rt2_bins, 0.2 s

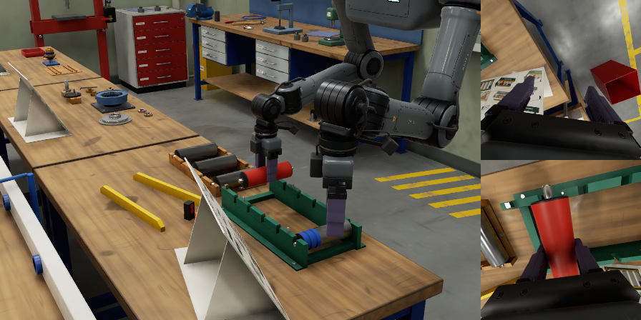R 260 -242 127, 0 -1 -100, -6 100 -1, 49. L 481 392 324, 0 0 -100, 57 82 0, 94. Base. Camera 1043 1130 789, -42 -83 -36, -89 46 -1

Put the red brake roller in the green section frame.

0 128 159 118 128 128 128 151 128 128 128 128 128 128 0 128 128 128
